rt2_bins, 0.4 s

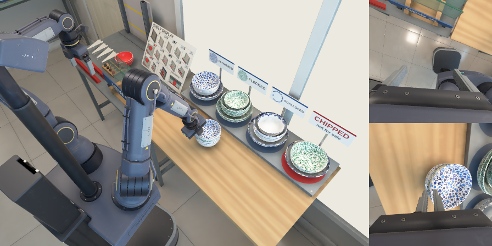R 456 -217 102, 27 -7 -96, 93 -25 28, 13. L 330 308 383, 0 0 -100, 0 -100 0, 110. Base. Camera -150 -604 1084, 50 38 -78, 56 -83 -5

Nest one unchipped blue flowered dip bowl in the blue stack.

0 129 128 123 128 128 128 226 128 128 128 128 128 128 0 128 128 128
